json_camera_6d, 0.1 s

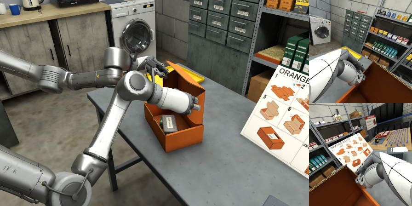R 128 1 847, 49 16 86, 80 31 -51, 0, tips 17 41 135, 27 59 137, 7 55 134, -11 46 60. L 45 -113 1023, 79 57 22, -16 55 -82, 2, tips 17 -41 134, 26 -62 136, 7 -57 134, -11 -47 60. Base. Camera 667, -3 -84 -55
{"right": {"position": [0.128, 0.001, 0.847], "rotation": [0.348, -0.937, -0.019, 0.801, 0.307, -0.514], "gripper": 0.000, "thumb": [0.017, 0.041, 0.135], "index": [0.027, 0.059, 0.137], "middle": [0.007, 0.055, 0.134], "ring": [-0.011, 0.046, 0.060]}, "left": {"position": [0.045, -0.113, 1.023], "rotation": [0.589, -0.613, -0.526, -0.162, 0.549, -0.820], "gripper": 0.002, "thumb": [0.017, -0.041, 0.134], "index": [0.026, -0.062, 0.136], "middle": [0.007, -0.057, 0.134], "ring": [-0.011, -0.047, 0.060]}, "base": [0.000, 0.000, 0.000]}

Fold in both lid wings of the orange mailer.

{"right": {"position": [0.110, 0.012, 0.855], "rotation": [0.302, -0.951, -0.074, 0.816, 0.297, -0.495], "gripper": 0.000, "thumb": [0.019, 0.064, 0.125], "index": [0.021, 0.041, 0.130], "middle": [0.007, 0.053, 0.133], "ring": [-0.011, 0.046, 0.060]}, "left": {"position": [0.033, -0.093, 1.020], "rotation": [0.528, -0.645, -0.552, -0.197, 0.540, -0.819], "gripper": 0.000, "thumb": [0.017, -0.060, 0.126], "index": [0.023, -0.048, 0.131], "middle": [0.006, -0.050, 0.131], "ring": [-0.011, -0.046, 0.061]}, "base": [0.000, 0.000, 0.000]}
